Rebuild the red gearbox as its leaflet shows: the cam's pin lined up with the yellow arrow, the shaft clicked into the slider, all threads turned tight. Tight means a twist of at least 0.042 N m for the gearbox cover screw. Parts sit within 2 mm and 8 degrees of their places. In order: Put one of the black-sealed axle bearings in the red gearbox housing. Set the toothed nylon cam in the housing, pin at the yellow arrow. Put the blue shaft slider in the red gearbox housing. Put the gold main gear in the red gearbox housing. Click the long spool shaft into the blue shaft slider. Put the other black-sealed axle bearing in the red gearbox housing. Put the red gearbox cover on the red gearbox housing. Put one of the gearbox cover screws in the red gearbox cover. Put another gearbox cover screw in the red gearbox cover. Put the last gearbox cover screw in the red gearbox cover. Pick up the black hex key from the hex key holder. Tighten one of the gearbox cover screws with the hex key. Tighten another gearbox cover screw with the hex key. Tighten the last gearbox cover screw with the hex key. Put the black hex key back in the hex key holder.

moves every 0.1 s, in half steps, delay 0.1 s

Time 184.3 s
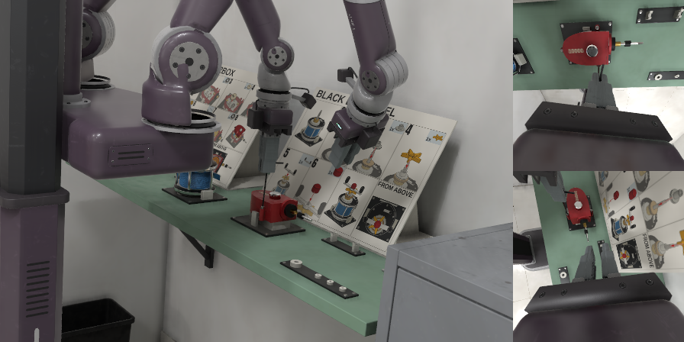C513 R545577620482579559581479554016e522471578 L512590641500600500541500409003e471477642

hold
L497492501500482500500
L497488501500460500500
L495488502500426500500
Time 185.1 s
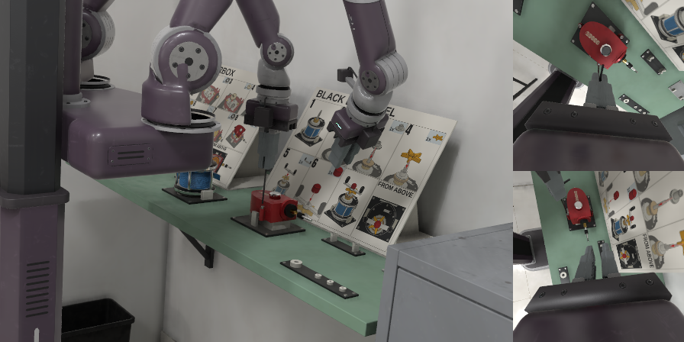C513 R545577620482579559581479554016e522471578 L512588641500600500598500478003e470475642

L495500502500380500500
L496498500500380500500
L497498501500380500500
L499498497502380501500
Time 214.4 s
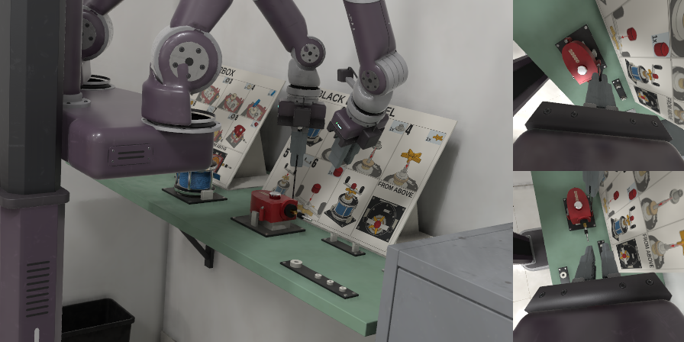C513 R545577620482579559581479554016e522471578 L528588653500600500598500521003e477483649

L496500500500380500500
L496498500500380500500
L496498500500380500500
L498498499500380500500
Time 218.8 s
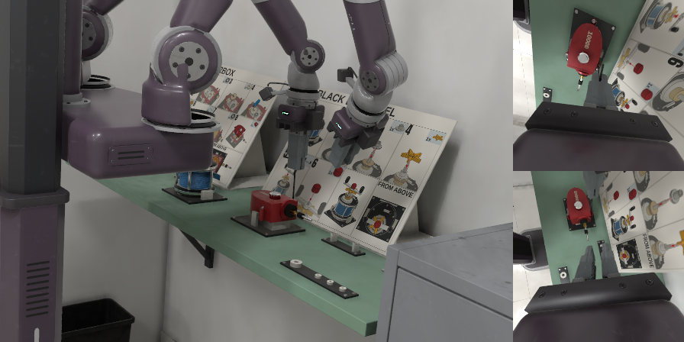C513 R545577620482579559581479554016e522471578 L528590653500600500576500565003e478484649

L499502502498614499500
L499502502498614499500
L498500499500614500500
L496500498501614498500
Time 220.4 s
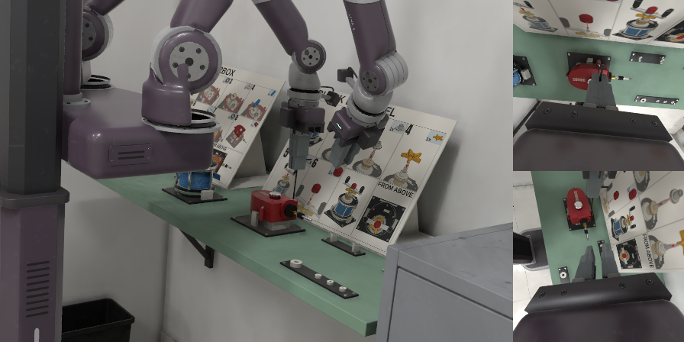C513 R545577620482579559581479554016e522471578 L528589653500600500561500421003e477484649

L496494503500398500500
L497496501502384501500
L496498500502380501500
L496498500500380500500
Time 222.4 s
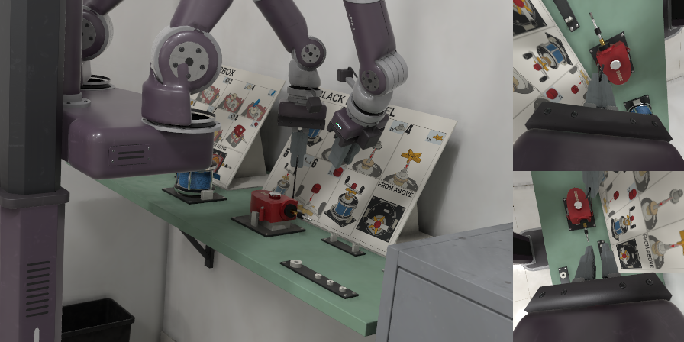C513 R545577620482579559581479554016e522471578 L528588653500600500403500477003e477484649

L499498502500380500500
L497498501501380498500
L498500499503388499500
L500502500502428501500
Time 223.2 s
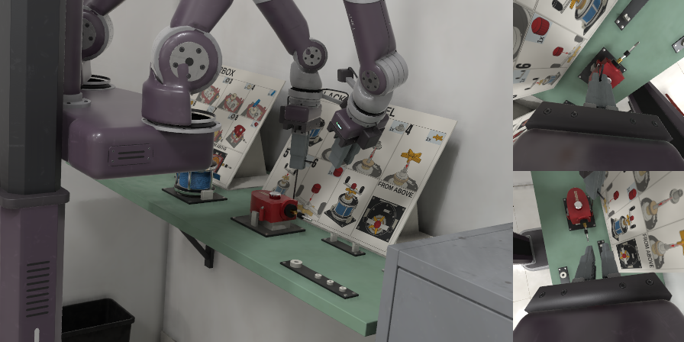C513 R545577620482579559581479554016e522471578 L528590653499600500464500407003e478485649

hold
L498500499500500500500
hold
hold
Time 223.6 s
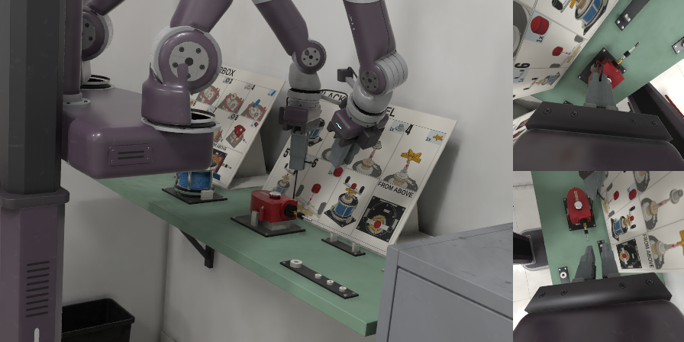C513 R545577620482579559581479554016e522471578 L528590653500600500465500407003e478485649

L497500501498508499500
L497500501498546499500
L497500501498588499500
L498500499500610500500
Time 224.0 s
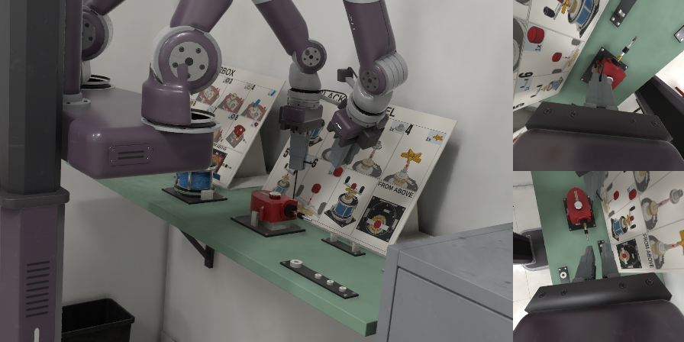C513 R545577620482579559581479554016e522471578 L528590653500600500437500422003e478485649

L496500498500614500500
L496500500498614499500
L496502500498614499500
L496502500498614499500
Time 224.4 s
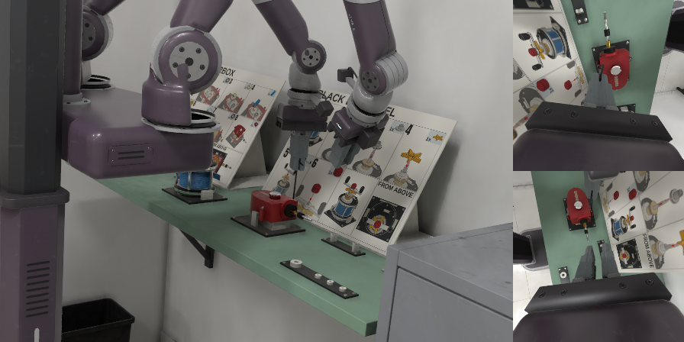C513 R545577620482579559581479554016e522471578 L528590653500600500400500494003e478485649

L496500500500614500500
L496500500500614500500
L496500500500614500500
L495502502498614499500
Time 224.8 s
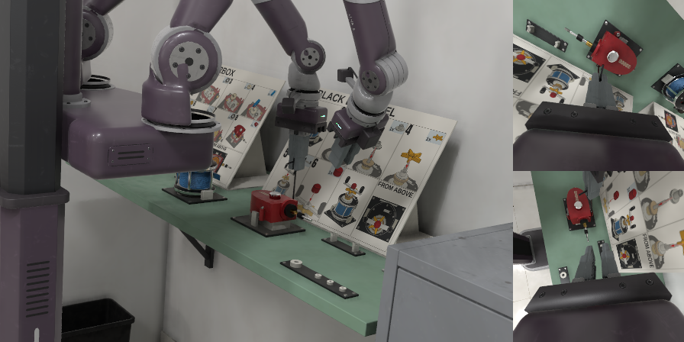C513 R545577620482579559581479554016e522471578 L528590653500600500421500562003e478485649

L495502502498614499500
L496502503500614500500
L496500503500614500500
L497502501500614500500
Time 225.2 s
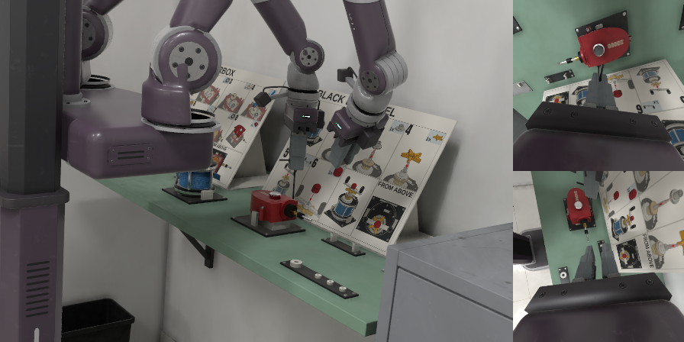C513 R545577620482579559581479554016e522471578 L528590653500600500503500600003e478484649

L497502501500614500500
L499500502500614500500
L499500502500614500500
L499502502498614499500
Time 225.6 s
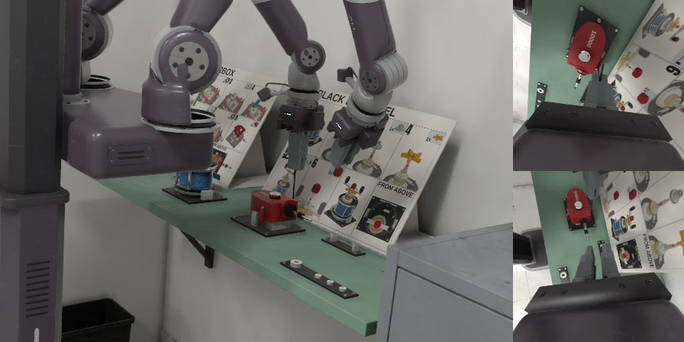C513 R545577620482579559581479554016e522471578 L528590653500600500575500566003e478485649

L499502502498614499500
L499500502498614499500
L498500499501614498500
L498500499501614498500
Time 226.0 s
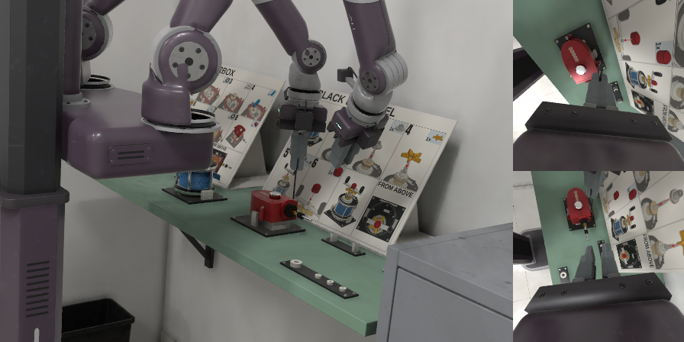C513 R545577620482579559581479554016e522471578 L528590653500600500599500488003e478485649

L497502501498614499500
L497500501498614499500
L497500501498606499500
L498500499500568500500
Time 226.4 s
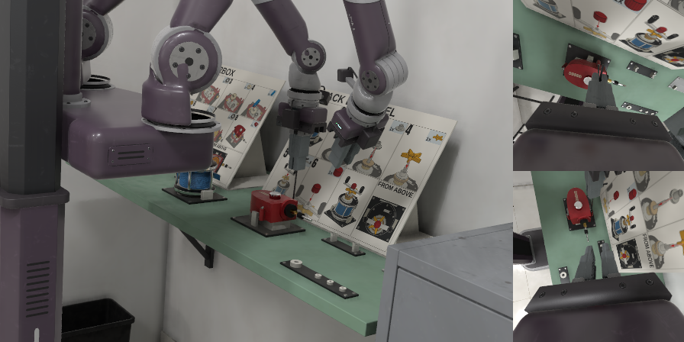C513 R545577620482579559581479554016e522471578 L528590653500600500567500426003e478485649

L497500501500526500500
hold
L497500501
L497500501500496500500
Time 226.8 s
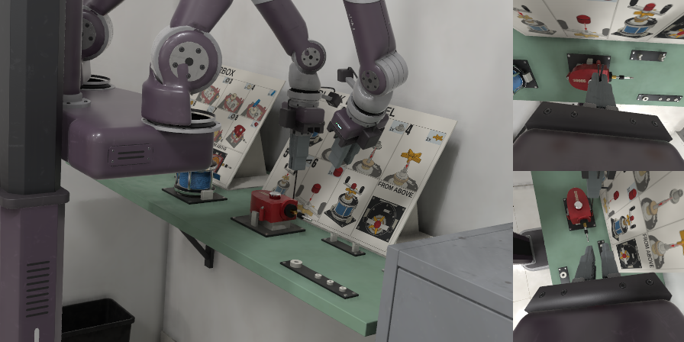C513 R545577620482579559581479554016e522471578 L528590653500600500550500413003e478485649

L497494501500482500500
L497490501500460500500
L498488499502426501500
L497492501502398501500
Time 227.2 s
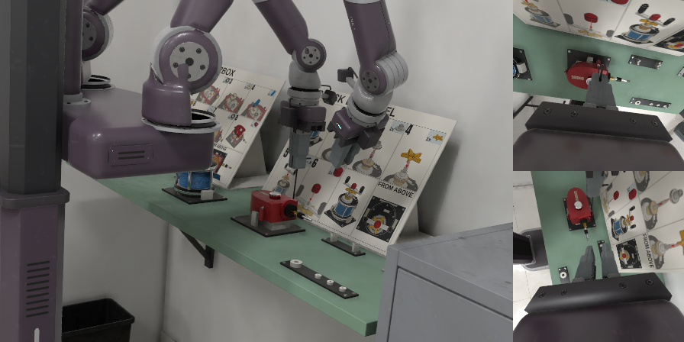C513 R545577620482579559581479554016e522471578 L528589653500600500573500432003e477484649

L496496503500384500500
L496498503500382500500
L496500498502380501500
L496498498502380501500
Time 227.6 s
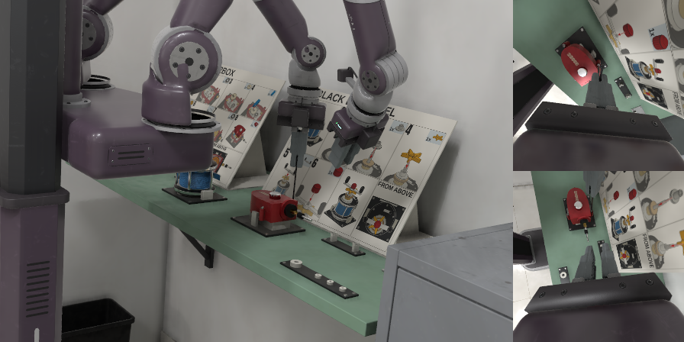C513 R545577620482579559581479554016e522471578 L528589653500600500600500510003e477484649

L496498500500380500500
L496498500500380500500
L496498500500380500500
L496498498500380500500
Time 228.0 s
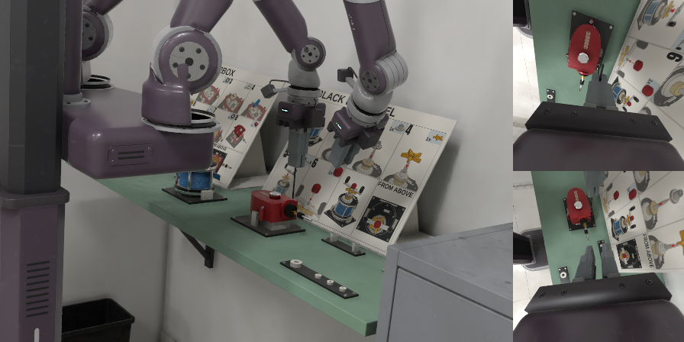C513 R545577620482579559581479554016e522471578 L528588653500600500556500583003e477484649

L496498498500382500500
L496498498500380500500
L498498499500380500500
L498500499500380500500
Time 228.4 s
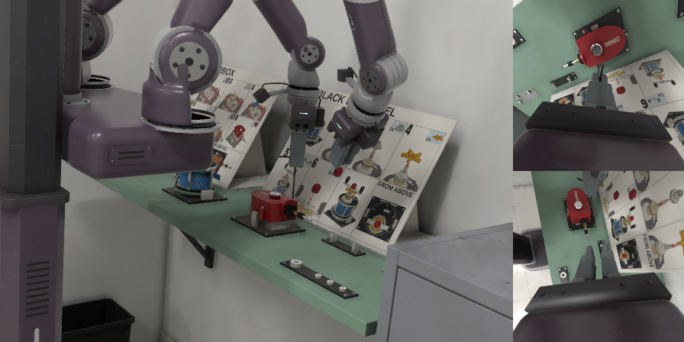C513 R545577620482579559581479554016e522471578 L528588653500600500473500596003e477484649

L498500499500380500500
L498498499500380500500
L498498499500382500500
L499498502500380500500
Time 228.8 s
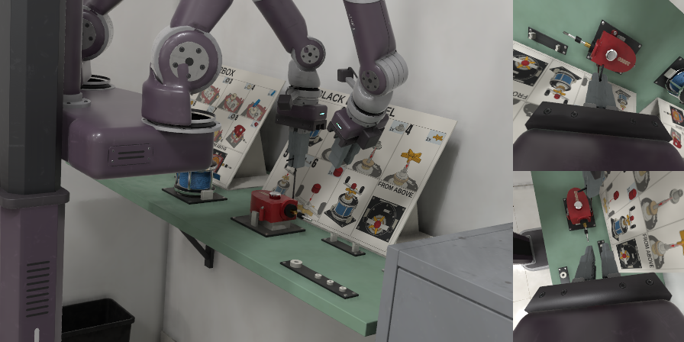C513 R545577620482579559581479554016e522471578 L528589652500600500409500541003e477484648

L499498502500380500500
L499498502500380500500
L500498500502380501500
L500498500502380501500
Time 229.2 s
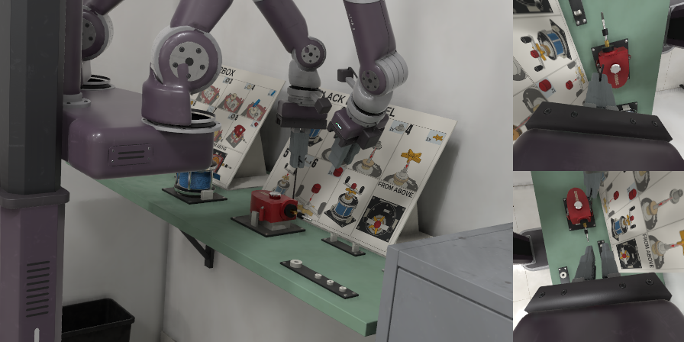C513 R545577620482579559581479554016e522471578 L528589653500600500410500457003e477484649

L499498502500380500500
L497500501501388498500
L497502501501428498500
L497504501
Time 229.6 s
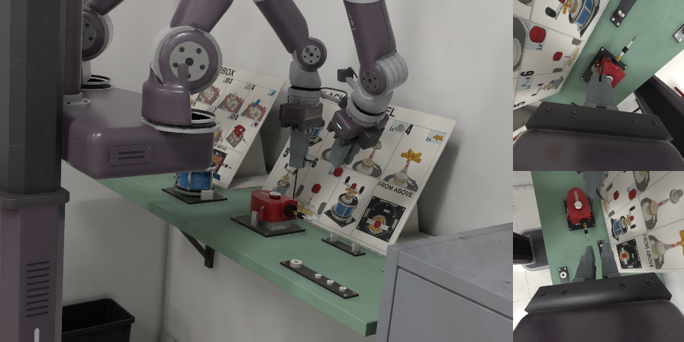C513 R545577620482579559581479554016e522471578 L528589653500600500462500407003e477484649

L497504501500496500500
L497504501
L498502499500500500500
hold
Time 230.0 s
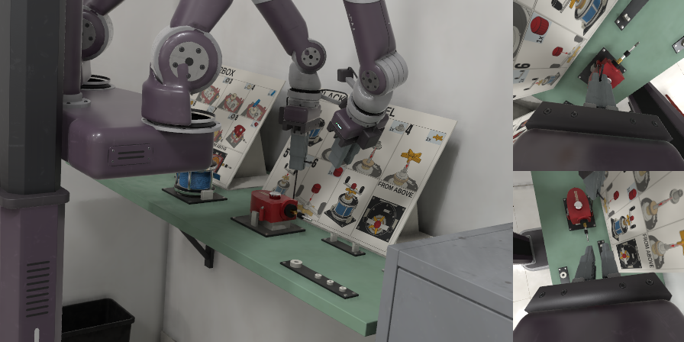C513 R545577620482579559581479554016e522471578 L528590653500600500464500407003e478485649

hold
hold
L497500501498522499500
L497500501498566499500
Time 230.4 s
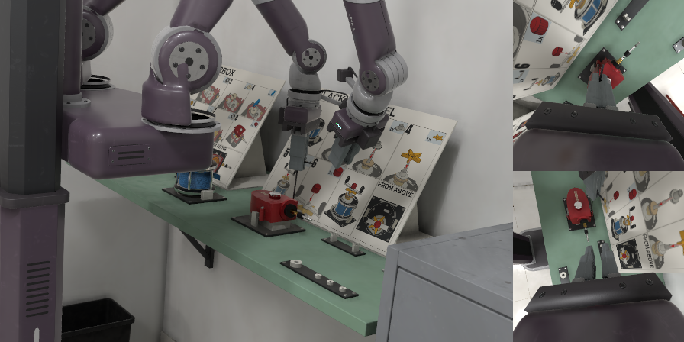C513 R545577620482579559581479554016e522471578 L528590653500600500459500409003e478485649

L497500501498598499500
L498502499500608500500
L496500498500610500500
L496500500498610499500
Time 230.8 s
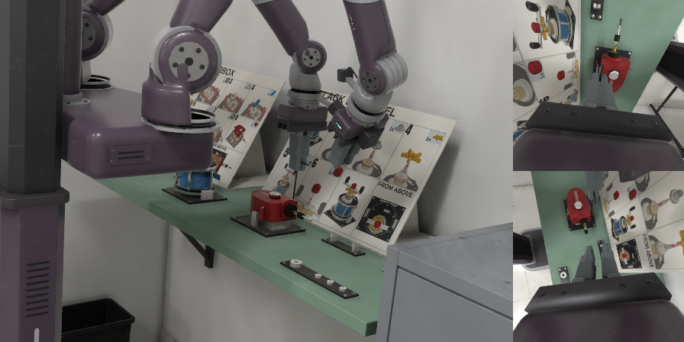C513 R545577620482579559581479554016e522471578 L528590653500600500408500461003e478485648

L496500500498610499500
L496502500498610499500
L496502500500610500500
L496500500500610500500
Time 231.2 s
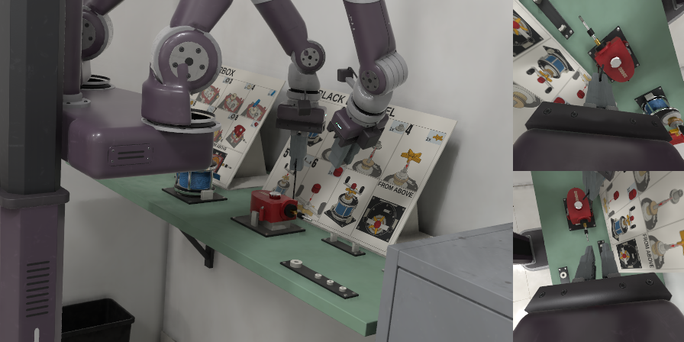C513 R545577620482579559581479554016e522471578 L528590653500600500404500530003e478485649

L496500500500610500500
L496500500500610500500
L496502500500610500500
L497502501499610502500
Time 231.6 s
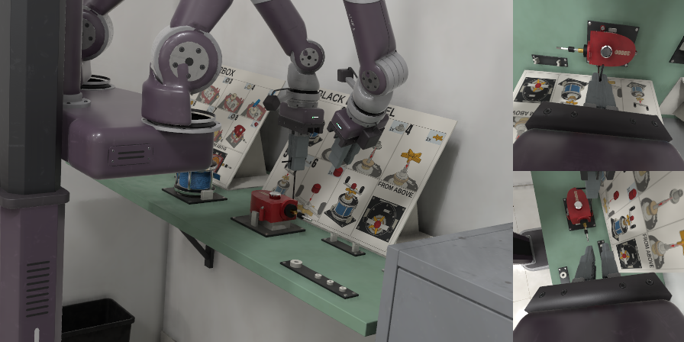C513 R545577620482579559581479554016e522471578 L528590653501600500464500593003e477484648

L499500502499610502500
L496500503498610499500
L498502504498610499500
L498500504498610499500
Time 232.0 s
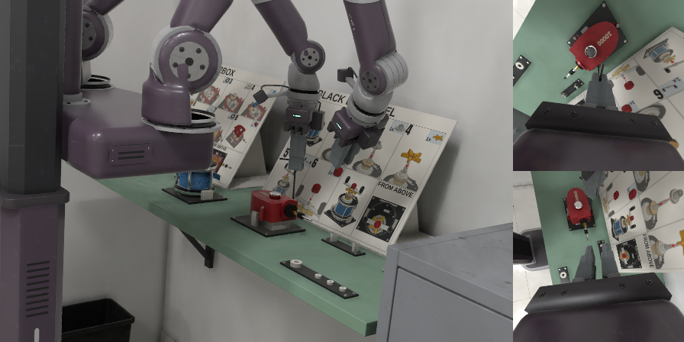C513 R545577620482579559581479554016e522471578 L528590653500600500542500591003e478485649

L499500502500610500500
L497502501501610498500
L498500499501610498500
L497500501498610499500
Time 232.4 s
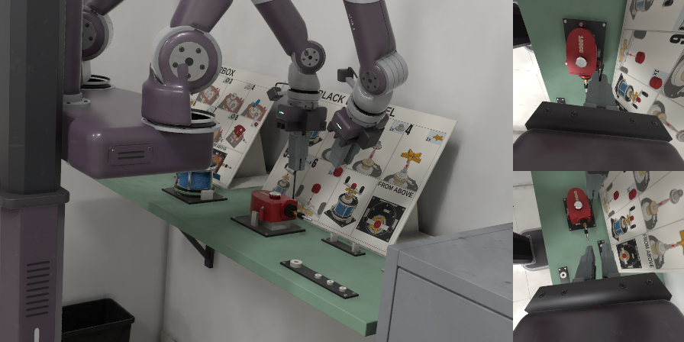C513 R545577620482579559581479554016e522471578 L528590653500600500594500533003e478485649

L497502501498610499500
L500502500500610500500
L500500500500610500500
L498500499500610500500
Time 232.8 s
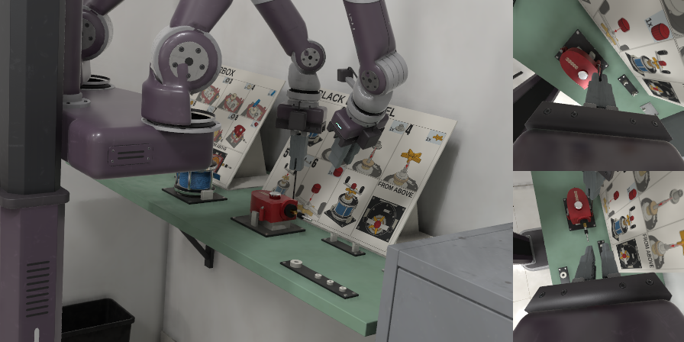C513 R545577620482579559581479554016e522471578 L528590653500600500590500456003e478485649

L497500501498594499500
L497502501498566499500
L497498501500480500500
hold
